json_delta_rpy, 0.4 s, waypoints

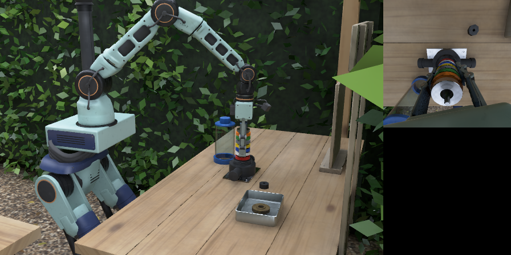R 535 185 862, -1 -1 -100, 18 -98 1, 51. Base. Camera 877 -1241 1344, -34 90 -26, 93 35 -1

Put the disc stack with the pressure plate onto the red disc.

{"arm": {"position": {"x": 0.0, "y": -0.1, "z": -4.0}, "rotation": {"roll": 0.2, "pitch": 0.2, "yaw": 0.4}, "grip": 0.30}, "base": {"forward": -0.4, "left": -0.1, "turn_left": 0.0}}
